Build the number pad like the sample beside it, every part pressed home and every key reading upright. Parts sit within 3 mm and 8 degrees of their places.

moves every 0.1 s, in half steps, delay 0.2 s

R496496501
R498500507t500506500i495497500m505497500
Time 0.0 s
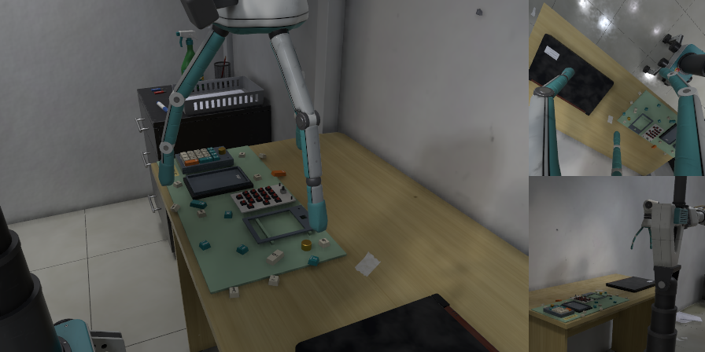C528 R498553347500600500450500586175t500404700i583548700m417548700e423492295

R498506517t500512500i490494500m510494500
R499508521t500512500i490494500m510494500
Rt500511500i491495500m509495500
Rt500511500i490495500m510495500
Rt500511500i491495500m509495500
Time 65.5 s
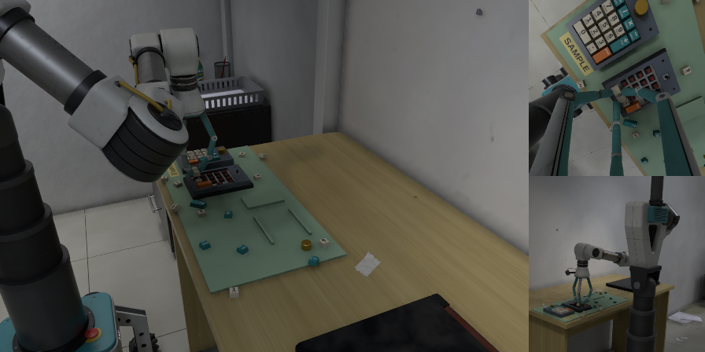C528 R453620485500600501579501439018t500485699i514508699m487507699e455562395

R496514501
R498512501
R498508501
hold
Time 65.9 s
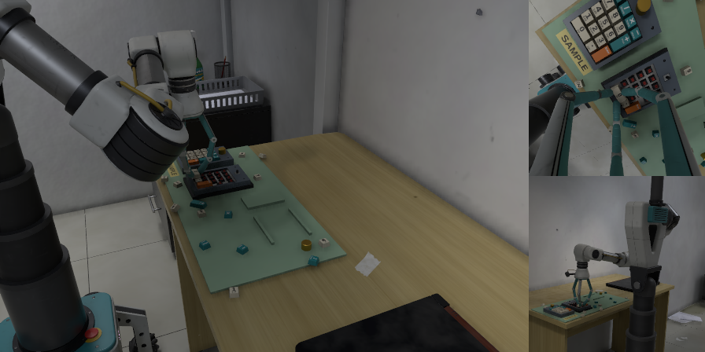C528 R453622485502600498580497440018t500485699i514508699m487507699e454562396

R497502503
Rt500501500i496498499
Ri499499500m501500500
Rt500499500i501500500m499500500
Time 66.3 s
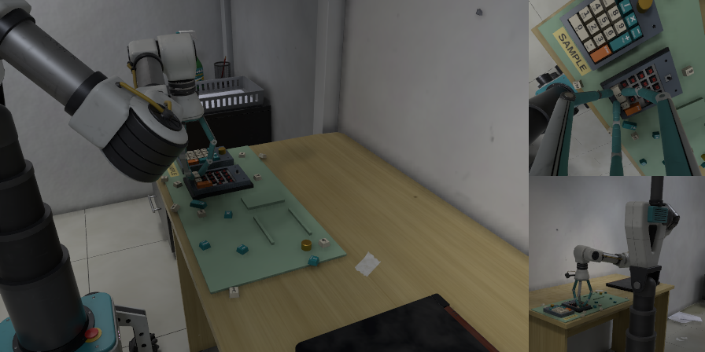C528 R454623485502600498580497440018t500485699i515508699m487507698e454563396

Rt500498500i501500500m499501500
Rt500497500i502501500m498501500
Rt500497500i502501500m498502500
Rt500497500i503502500m497502500
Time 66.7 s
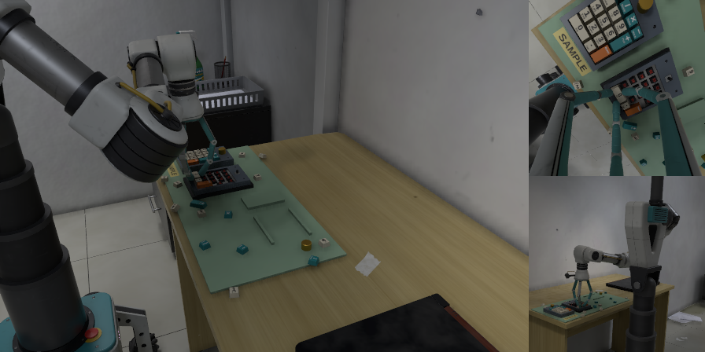C528 R453623485502600498580497440021t500484699i516509700m486507699e454563396

Rt500497500m497502500
Rt500497501m497502501
hold
hold
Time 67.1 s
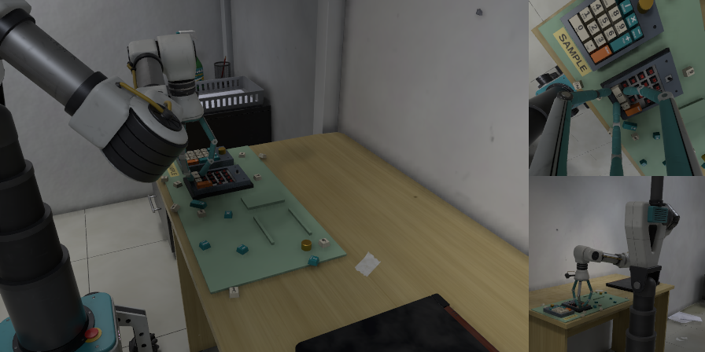C528 R453623485502600498580497440029t500480699i519511700m482509699e454563396

R498494501t500499500
R498488501m500501500
R499482498
R501478496t500503500i497498500m503499500
R502478493502500501500t500505500i495497500m505497500
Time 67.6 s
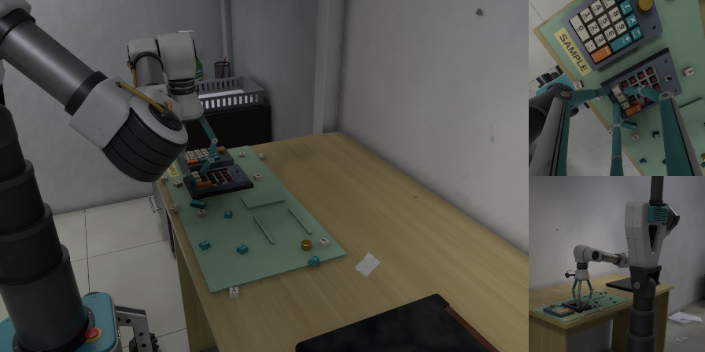C528 R453622485502600498580497440032t500478700i519511700m481511700e454563396

R502482491503502503500t500505500
R502486491t500505500i495497500m504497500
R500490494t500505500i495497500m504497500
R499494496t500505500i495497500m505497500
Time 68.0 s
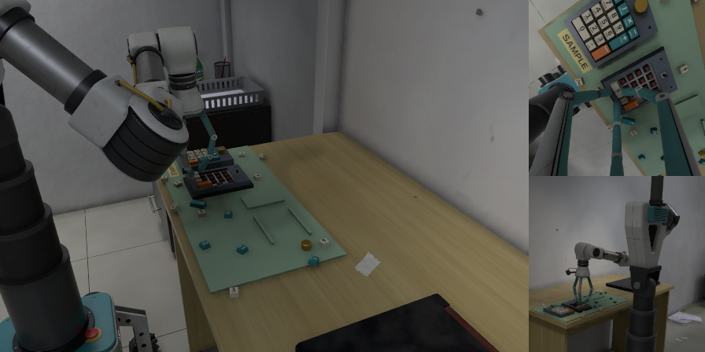C528 R454619484501600500580499440021t500483700i514508700m486508700e455562395

Rt500505500i495497500m505498500
Rt500505500i495497500m505498500
Rt500505500i495497500m505497500
Rt500505500i495497500m504497500
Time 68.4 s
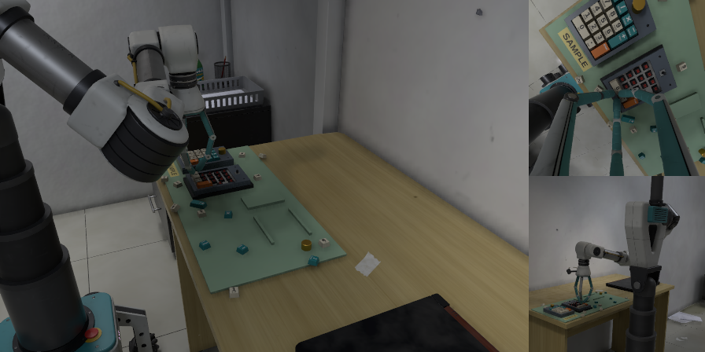C528 R454619483501600500580499440007t500489700i508505700m491505700e455561393

R499500502t500505500m504497500
R499504513t500504499i494497498m505497498e505496505
R501510520501500502500t500506498i492495497m508496497
R501512518
